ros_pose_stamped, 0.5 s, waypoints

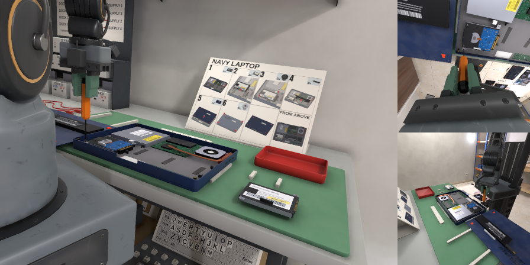R 326 268 153, 0 0 -100, 52 -85 -1, 18. Base. Camera -6 -317 257, 78 57 -27, 62 -78 12
pose: {position: {x: 0.3261, y: 0.2684, z: 0.1528}, orientation: {x: -0.963, y: -0.269, z: 0.001, w: 0.003}}
gripper: {position: 0.0178}
base: {forward: 0.0000, left: 0.0000, turn_left: 0.000}

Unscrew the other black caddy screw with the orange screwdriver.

pose: {position: {x: 0.3262, y: 0.2681, z: 0.1621}, orientation: {x: -0.963, y: -0.270, z: 0.001, w: 0.002}}
gripper: {position: 0.0094}
